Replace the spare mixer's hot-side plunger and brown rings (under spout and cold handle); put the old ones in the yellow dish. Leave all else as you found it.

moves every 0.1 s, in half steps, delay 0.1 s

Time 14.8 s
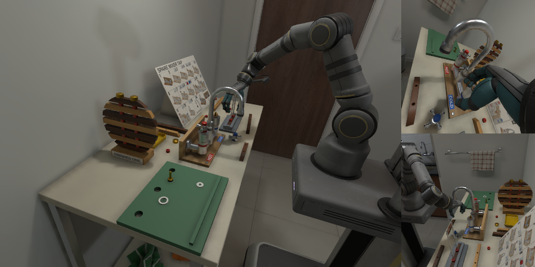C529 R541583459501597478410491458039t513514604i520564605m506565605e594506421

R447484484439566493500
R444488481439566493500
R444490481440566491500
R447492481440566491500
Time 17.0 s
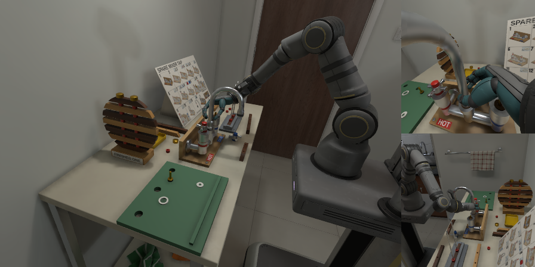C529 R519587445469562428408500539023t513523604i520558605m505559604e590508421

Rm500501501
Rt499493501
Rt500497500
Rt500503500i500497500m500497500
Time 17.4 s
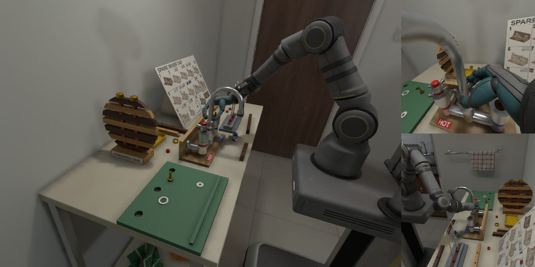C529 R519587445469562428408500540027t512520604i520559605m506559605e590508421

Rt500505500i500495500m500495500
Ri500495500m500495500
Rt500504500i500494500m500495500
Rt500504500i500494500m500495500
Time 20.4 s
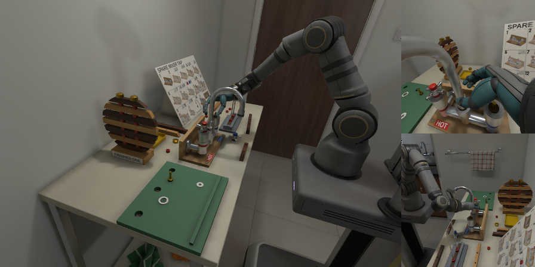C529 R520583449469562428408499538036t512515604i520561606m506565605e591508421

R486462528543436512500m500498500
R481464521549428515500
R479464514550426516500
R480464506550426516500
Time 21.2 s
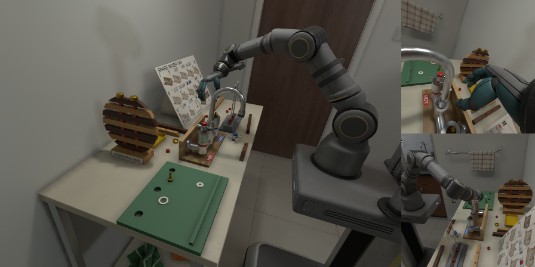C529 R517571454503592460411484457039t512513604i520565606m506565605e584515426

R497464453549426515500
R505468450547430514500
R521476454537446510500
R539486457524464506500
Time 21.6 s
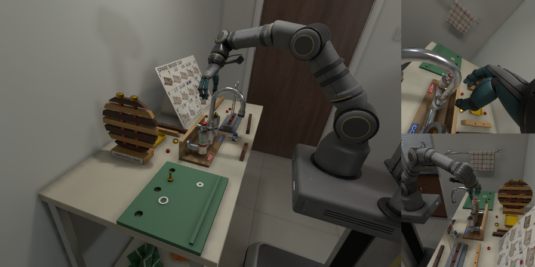C529 R517566447505599489437495423039t512513604i520565606m506565605e583513421

R554496465
R560502471504492501500
R546504482
hold
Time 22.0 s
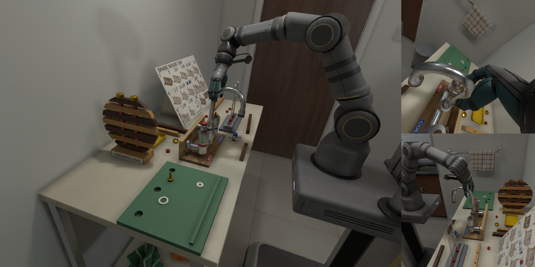C529 R525565442504600497446500416039t512514604i520565606m506565605e589506415

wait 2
R500500500
hold
Rt500505501i500493500m500495500
hold
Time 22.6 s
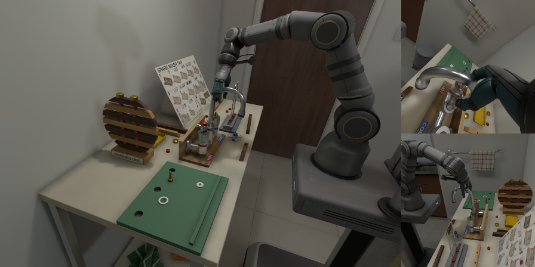C529 R527566441504600497446500416039t512514604i520564606m506565605e592504413

Rt500505500i500493500m500495500
Rt500506500i500493500m500495500
Rt500506500i500493500m500495500
Rt500505500i500493500m500495500
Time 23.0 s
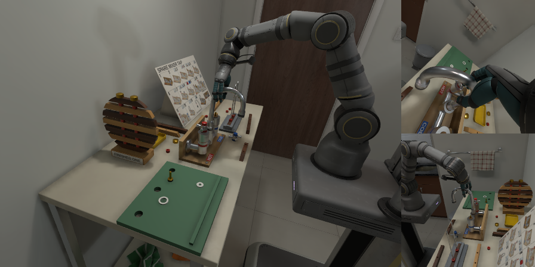C529 R527566441504600497446500416022t513521605i520554606m506557605e592504413

Rt500505500i500493500m500495500
Rt500506500i500493500m500495500
Rt500506500i500492500m500494500
Rt500506500m500494500
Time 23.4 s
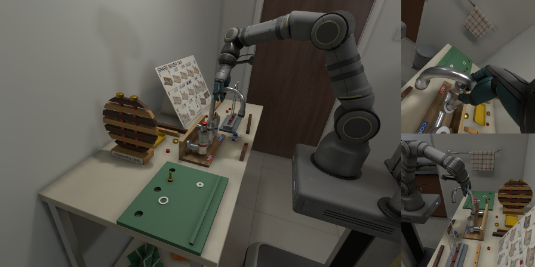C529 R527566441504600497446500416009t513528605i521546606m506551606e592504413

Rt500506500m500494500
Rt500506499m500494499
R500492500i500499500
R499476501t500505498i499496499m500499499
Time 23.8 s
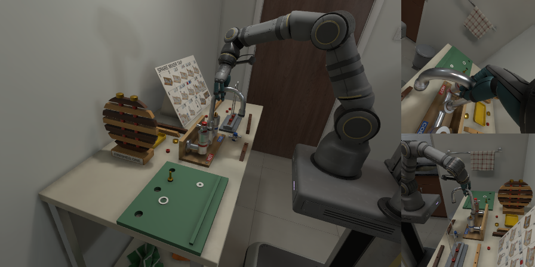C529 R527565441504600497446500416000t513533605i520541605m506544605e592504413

R503464500t501507497i498494497m499499498
R510458498t501509496i498492497m499498498
R525460490500498500500i498495498
R544464481500496500500t502509497
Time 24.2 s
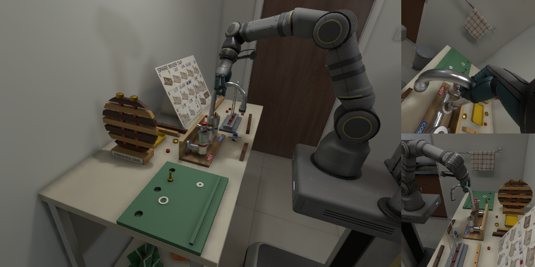C529 R528560440504600497447500415000t512534603i520538604m505543603e594503413

R566466466500492500500
R586464448500490500500
R570466423i499495498
R528470401
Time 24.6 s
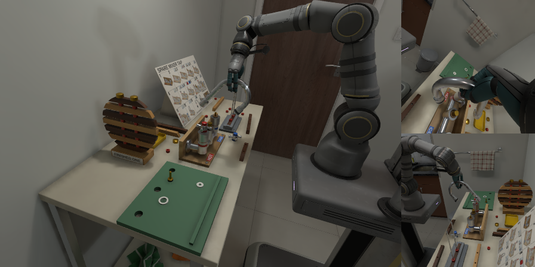C529 R538555435504600497450500414000t512535603i519539605m505543603e601499408

R478480385500502497500
R441486381500504497500
R421492382499508499500t503508498
R414496383500508500500
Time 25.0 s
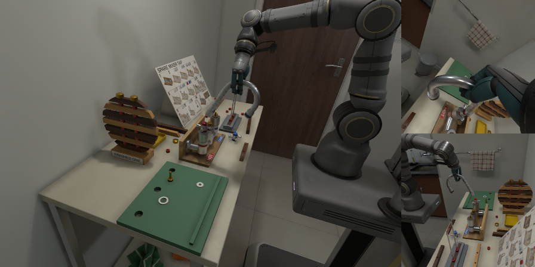C529 R536552417505600498449501414000t512535603i520539604m505543603e610496402

R412502383499508501500
R412508383499508501500
R412514383499508501500i497494497m500498499
R414520383499510501500
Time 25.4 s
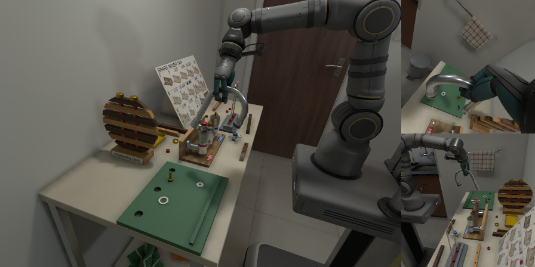C529 R520553395505600498445501416000t512535604i520539605m505543603e604498400

R416528382499510501500
R417536383499510501500m500498500
R420544386499510501500e435526473
R423552389499510501500
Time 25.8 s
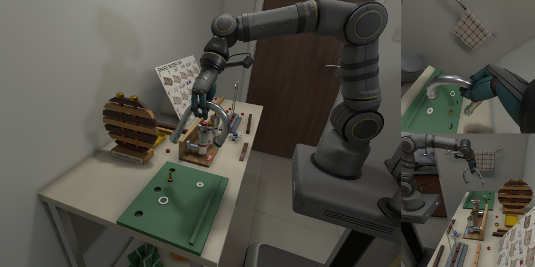C529 R506558376505600497441501419000t512535604i519539604m505542604e594501397

R431564398500510503500
R440578415500508503500
R452592437500506503500
R466600460
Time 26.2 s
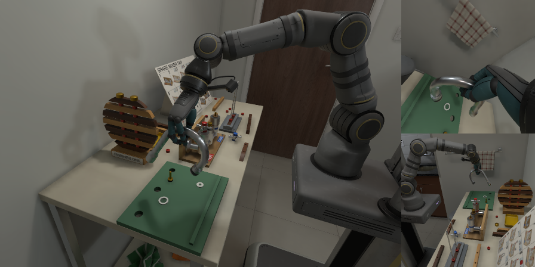C529 R496570360504600497437501422000t512535604i519539604m505542604e584506393

R479596478
R488582492
R496558499
R499532501
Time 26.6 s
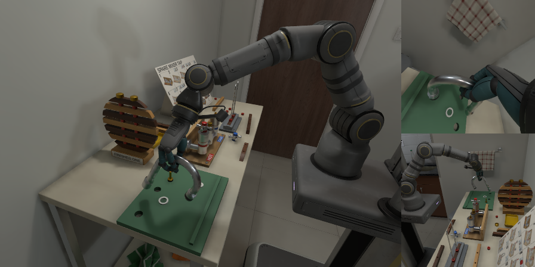C529 R493584357504600497437500423000t512535604i519539604m505542604e578511392

hold
hold
hold
R500498503
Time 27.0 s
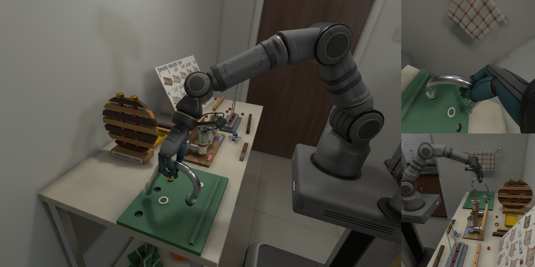C529 R493586357504600497437500423000t512535604i519539604m505542604e578511392

hold
hold
hold
R500496503
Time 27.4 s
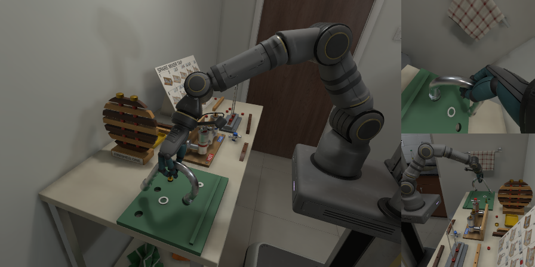C529 R493586357504600497437500423000t512535604i519539604m505542604e578511392

hold
hold
R495518509499512499500t503506498i499495498m500499499
R491538513499522499500t503505498
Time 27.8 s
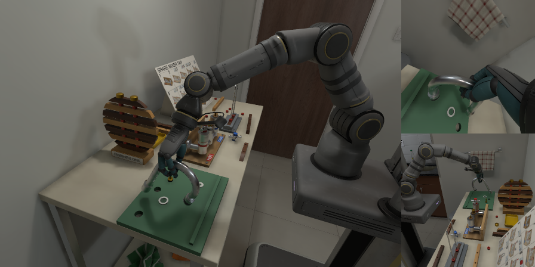C529 R493586357504600497436500423000t512535604i519539604m505542604e578511392

R499550507500522497500t503504499m500501500
R511546497t502503499
R515536481t502503499i498496498
R509528470
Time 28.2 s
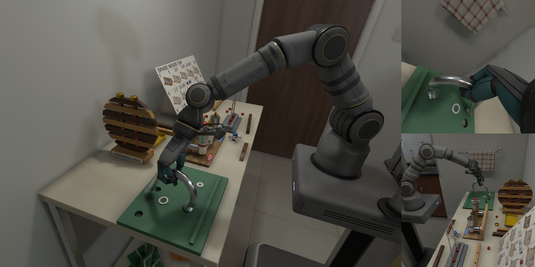C529 R493593358505600496429501430000t512535604i521539604m505543604e577512391

R491522457
R478516444t502503500
R470518438t501503499i499498499
R466522436i499501500
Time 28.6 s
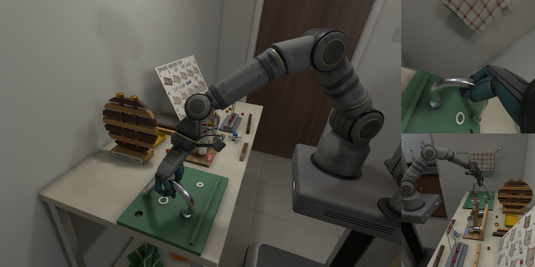C529 R492597350505600496429501430000t512534604i520539604m505543604e575514389

R468530441i499498499
R468536443i499500500
R472544450
R476546459i499496499
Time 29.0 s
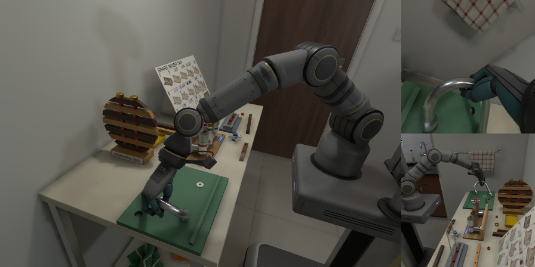C529 R486603339505600497429501430000t512535604i520541605m505544604e568524382

R483548471
R488548484
R494546492499500501500
R496542496
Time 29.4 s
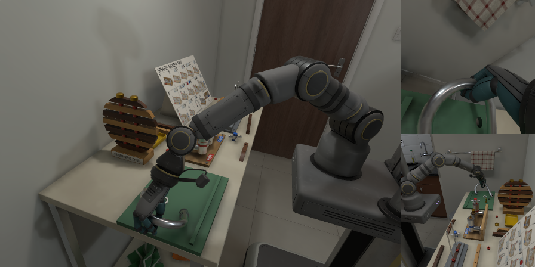C529 R483611335505600497429501430000t512535604i521539605m505544604e565530379

R496528499
hold
hold
hold
